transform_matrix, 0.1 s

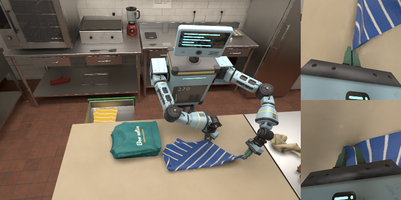R 375 110 834, 1 1 -100, 81 59 1, 26. L 573 298 886, 23 -44 -87, -96 2 -26, 2. Base. Camera 1169 -465 2004, -74 11 -67, 12 99 3
right matrix: -0.588 0.809 0.010 0.375 0.809 0.588 0.008 0.110 0.000 0.013 -1.000 0.834; gripper: 0.026
left matrix: -0.134 -0.965 0.226 0.573 -0.896 0.021 -0.444 0.298 0.424 -0.262 -0.867 0.886; gripper: 0.002
base: 0.000 0.000 0.000

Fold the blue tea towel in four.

right matrix: -0.588 0.809 0.012 0.377 0.809 0.588 0.010 0.112 0.001 0.015 -1.000 0.831; gripper: 0.023
left matrix: -0.135 -0.965 0.226 0.573 -0.896 0.021 -0.444 0.299 0.424 -0.263 -0.867 0.886; gripper: 0.003
